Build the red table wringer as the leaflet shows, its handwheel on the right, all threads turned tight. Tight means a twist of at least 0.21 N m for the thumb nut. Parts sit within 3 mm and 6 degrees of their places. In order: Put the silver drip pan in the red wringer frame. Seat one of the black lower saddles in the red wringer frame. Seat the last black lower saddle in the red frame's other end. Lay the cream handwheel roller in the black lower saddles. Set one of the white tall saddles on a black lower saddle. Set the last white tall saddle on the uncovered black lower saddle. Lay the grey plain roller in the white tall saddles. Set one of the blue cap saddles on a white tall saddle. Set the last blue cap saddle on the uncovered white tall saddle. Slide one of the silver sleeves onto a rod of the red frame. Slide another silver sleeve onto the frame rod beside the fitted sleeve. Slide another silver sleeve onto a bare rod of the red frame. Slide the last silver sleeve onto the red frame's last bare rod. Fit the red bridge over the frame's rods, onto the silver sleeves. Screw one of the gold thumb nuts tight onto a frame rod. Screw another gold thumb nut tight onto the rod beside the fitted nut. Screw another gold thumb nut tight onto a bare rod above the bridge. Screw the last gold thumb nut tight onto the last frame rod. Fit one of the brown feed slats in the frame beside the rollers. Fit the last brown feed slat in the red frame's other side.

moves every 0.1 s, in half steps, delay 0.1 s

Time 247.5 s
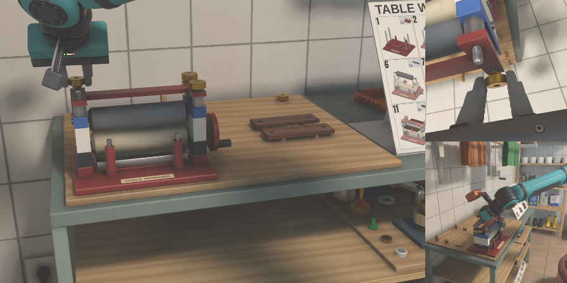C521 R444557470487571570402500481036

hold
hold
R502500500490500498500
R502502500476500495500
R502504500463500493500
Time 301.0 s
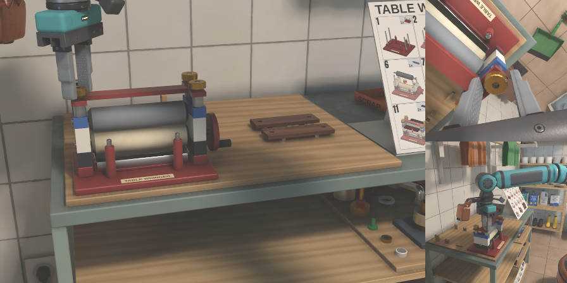C521 R447558455500600500491500400036

R504498500500354500500
R502498498500354500500
R501498498500352500500
R501496498500352500500
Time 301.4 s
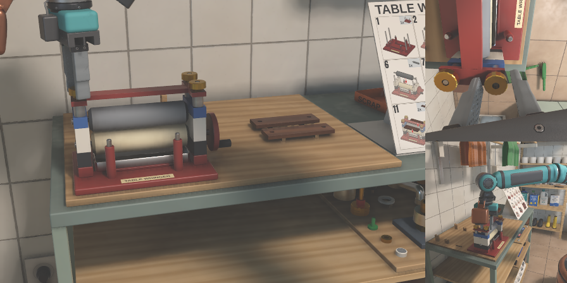C521 R448559455500600500567500426036

R503496500500352500500
R503496501500352500500
R502496499499352498500
R502496498500352498500
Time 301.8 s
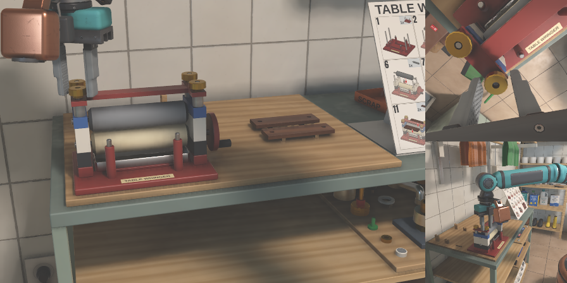C521 R448559455499600500600501500036

R502498498500360500500
R503496499500400500500
R503496499500452500486
R503496500500524500500
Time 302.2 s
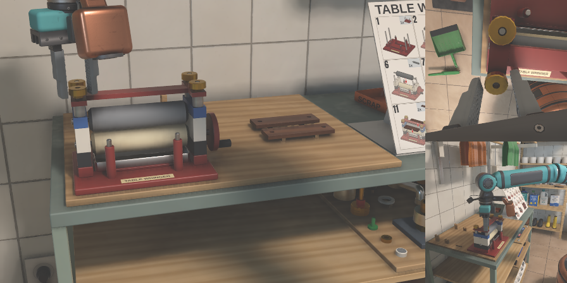C521 R448559455500600500577500564036

R501498498500584500500
R503498500500624500500
R503498499500640500500
R503498499500646500495
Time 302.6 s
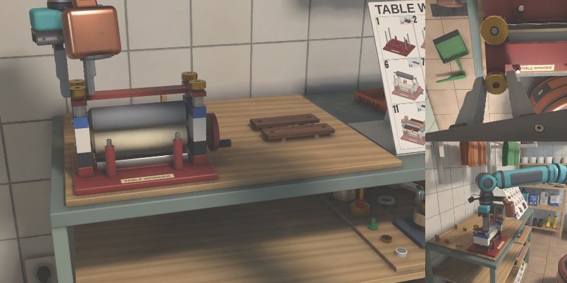C521 R448558455500600500596500527027

R502498498500648500500
R502498498500648500500
R502498500500648500500
R504498498500648500500
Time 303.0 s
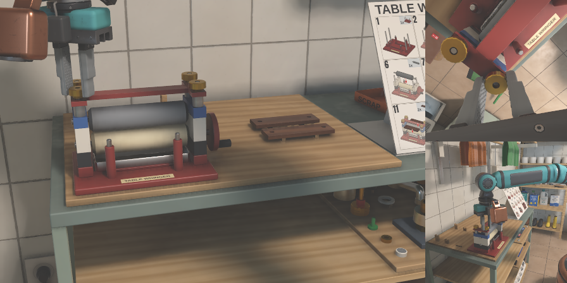C521 R448559455500600500585500447027

R503498500501648502500
R503498500502648501500
R503498499502648501500
R502498499502648501500
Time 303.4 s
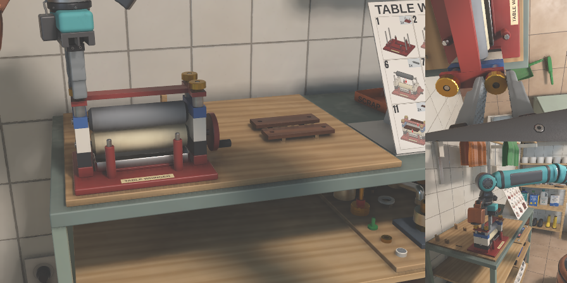C521 R448559455500600499519499402027

R502498498502648500500
R504498500502646500500
R504498499500646500500
R503498498500648500500
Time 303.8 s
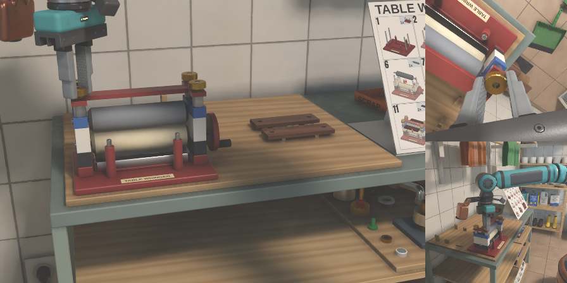C521 R447559455500600500441500420027

R504498499500648500500
R503498500501648498500
R503498499501648498500
R502498498500648498500
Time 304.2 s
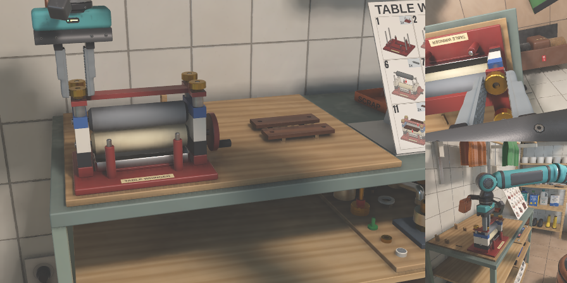C521 R448559455499600500401499489027

R502498498500648498500
R504498499500648500500
R504498498500648500500
R503498498500648500500
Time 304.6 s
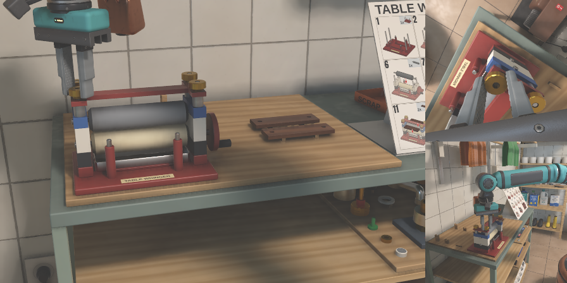C521 R448559455500600501425499566027

R503498500499648499500
R503498499498648499500
R503498499497640501500
R502498498500602502500
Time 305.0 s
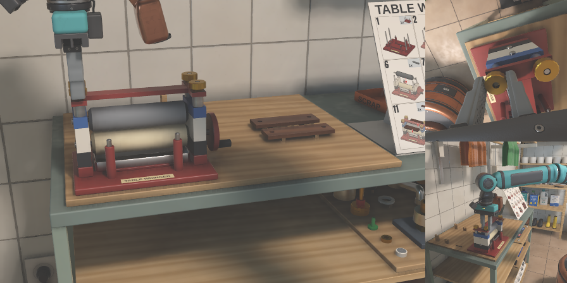C521 R448559455501600500498500600026

hold
R502496500500522500500
hold
hold
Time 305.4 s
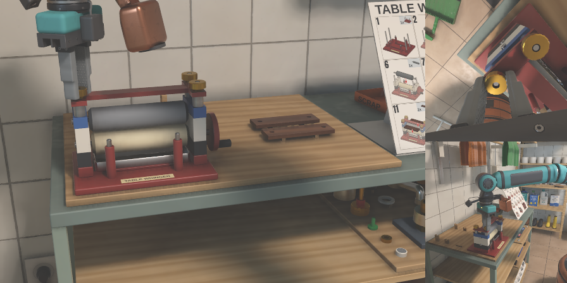C521 R448559455500600500532500595026

hold
R502496499500454500511
R502496499500408500500
R502498499500372500500
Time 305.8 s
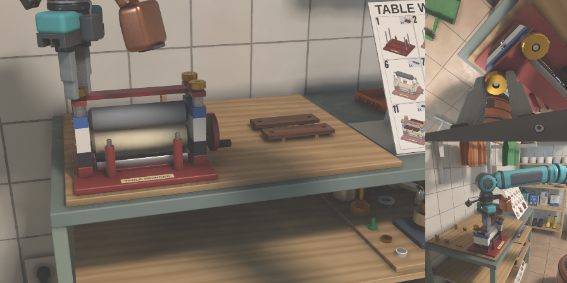C521 R448559455500600500521500598037

R504498497500358500500
R502496498500354500500
R502496499500352500500
R503496499500352500500
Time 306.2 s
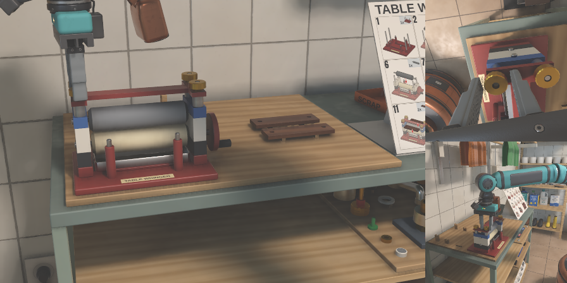C521 R448559455501600500446500584036

R503496500499352502500
R503496497500352503500
R504496498501352502500
R501496498501352502500
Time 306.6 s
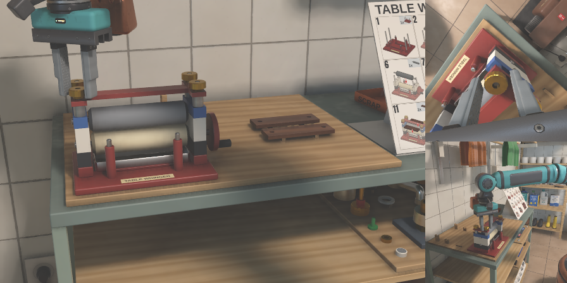C521 R448559455500600499402501517036

R502496498500352502500
R502498500500352500500
R503498499500354500500
R503496499500354500500
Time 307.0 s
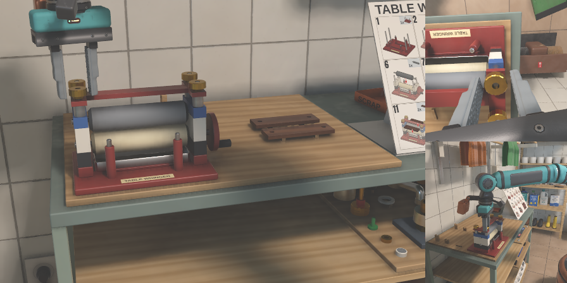C521 R448559455501600500421500439036

R503496500499352501500
R503496500498352501500
R504496498499352503500
R502496498500352502500
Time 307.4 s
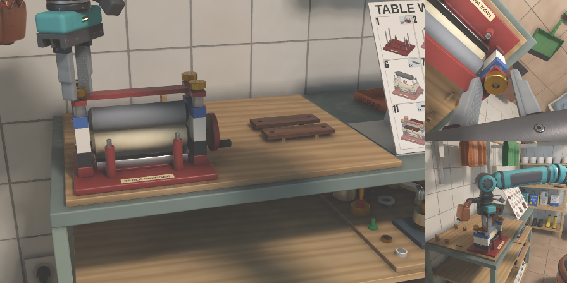C521 R448559455500600500491500400036

R502496498500352500500
R502496498500352500500
R503498499500354500500
R503498500500354500500
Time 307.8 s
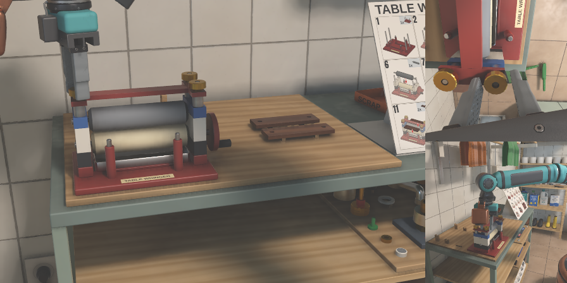C521 R447559455500600500567500426036

R503496500500352500500
R502498499499352498500
R502496499499352498500
R502498500500352498500
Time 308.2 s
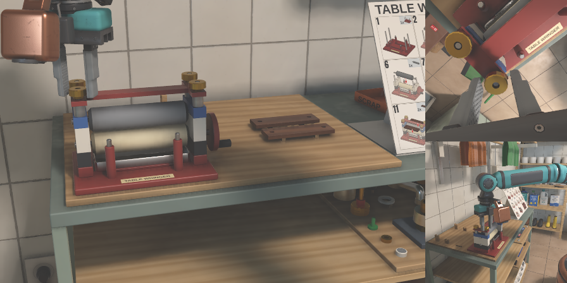C521 R448559455500600500600500499036

R502496498500360500500
R503496499500398500500
R503496499500450500486
R503496500500524500500
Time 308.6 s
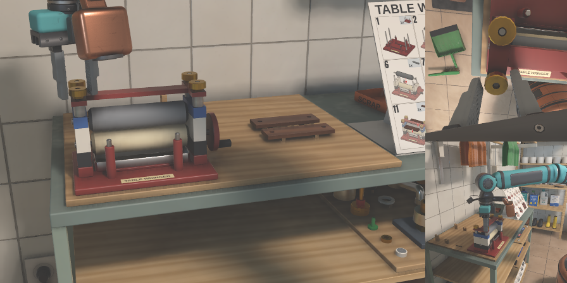C521 R448559455500600500576500565036

R503498500500584500500
R503498500500624500500
R503498499500642500500
R503498499500646500495
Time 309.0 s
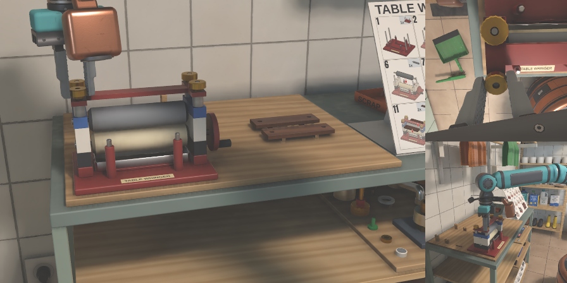C521 R448559455500600500596500527027

R502498498500648500500
R502498498500648500500
R502498500500648500500
R504498498500648500500
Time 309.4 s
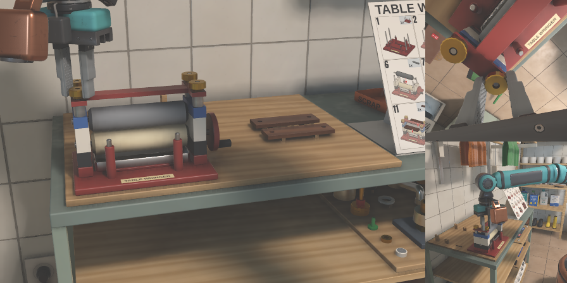C521 R448559455500600500585500447027

R502498499501648502500
R503498500502648501500
R503498499502648501500
R502498499502648501500
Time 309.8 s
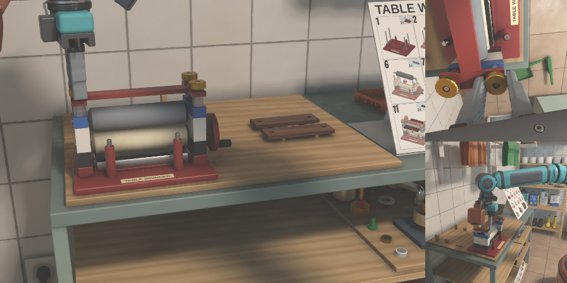C521 R448559455500600499519499402027

R502498498502648500500
R502498500502648500500
R502498499502648499500
R502498499500648500500
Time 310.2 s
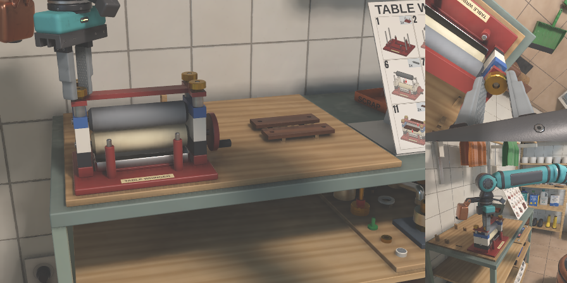C521 R448559455500600500440500420027

R503498500500646500500
R503498500500646500500
R503498499500648500500
R502498498500648500500
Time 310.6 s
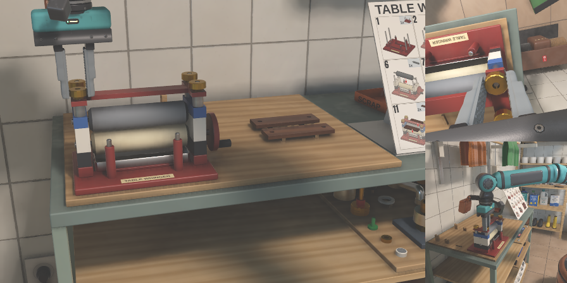C521 R448559455500600500401500489027

R502498498500648498500
R504498499500648498500
R504498498499648498500
R503498498500648500500
